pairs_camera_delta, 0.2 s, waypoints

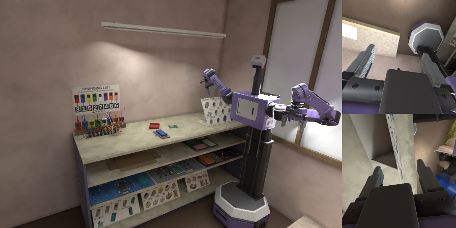R 443 -237 2242, 23 96 -15, 47 -25 -85, 70. L 701 77 1178, -4 95 30, -52 -28 81, 94. Base. Camera 753, 4 -95 -30

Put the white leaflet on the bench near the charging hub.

R: position x=-1 y=+0 z=-1 rotation rx=+0.1 ry=+0.0 rz=-0.1 | L: position x=-1 y=+1 z=-1 rotation rx=+0.0 ry=+0.0 rz=-0.1 | base forward=-29 left=+0 turn_left=+0.1
